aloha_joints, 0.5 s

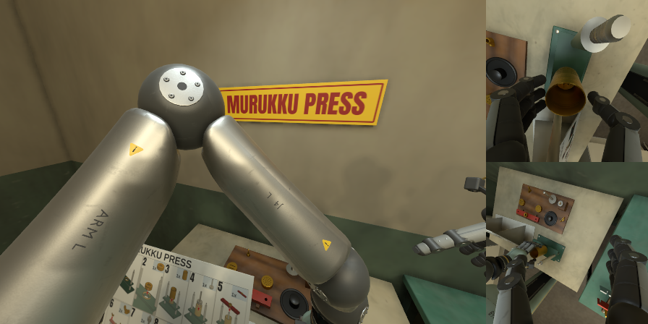R joints 150 53 -125 103 -71 45 -149, 514 -254 1145, 15 38 -91, 42 -86 -29, 126, tips 0 -75 145, 23 74 147, 0 74 147, -23 74 147. L joints 140 -4 -124 122 -33 25 -137, 355 -38 909, 0 -1 -100, -99 -16 0, 68, tips 0 43 145, 23 -41 146, 0 -43 147, -23 -41 147. Torso joints 647. Base. Head 22 19. Camera 140 33 1417, 88 36 -32, 38 -93 0
[2.438, -0.076, -2.171, 2.136, -0.579, 0.429, -2.390, 0.54, 0.000, 0.043, 0.145, 0.023, -0.041, 0.146, 0.000, -0.043, 0.147, -0.023, -0.041, 0.147, 2.626, 0.919, -2.189, 1.797, -1.243, 0.783, -2.596, 1.00, 0.000, -0.075, 0.145, 0.023, 0.074, 0.147, 0.000, 0.074, 0.147, -0.023, 0.074, 0.147, 0.647, 0.000, 0.000, 0.000, 0.388, 0.327]

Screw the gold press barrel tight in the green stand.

[2.329, -0.015, -2.074, 2.118, -0.750, 0.403, -1.280, 0.53, 0.000, 0.043, 0.145, 0.023, -0.040, 0.146, 0.000, -0.041, 0.147, -0.023, -0.041, 0.146, 2.625, 0.920, -2.189, 1.797, -1.243, 0.783, -2.596, 1.00, 0.000, -0.075, 0.145, 0.023, 0.074, 0.147, 0.000, 0.074, 0.147, -0.023, 0.074, 0.147, 0.647, 0.000, 0.000, 0.000, 0.388, 0.327]
